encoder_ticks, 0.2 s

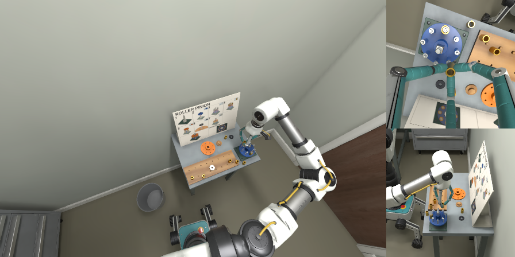R joints 83 74 -51 98 -92 114 117, 494 -415 930, -1 0 -100, 8 100 0, 12, tips 0 -12 199, 11 6 199, -10 7 199. Torso joints 218. Base. Camera 195 -26 1724, 50 -12 -86, -24 -97 0
2989,2889,1473,3166,1002,3340,3377,12,0,-12,199,11,6,199,-10,7,199,218,0,0,2048

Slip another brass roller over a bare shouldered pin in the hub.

2992,2900,1451,3165,1001,3313,3415,0,0,-1,195,-2,-2,194,4,-2,194,217,0,0,2048
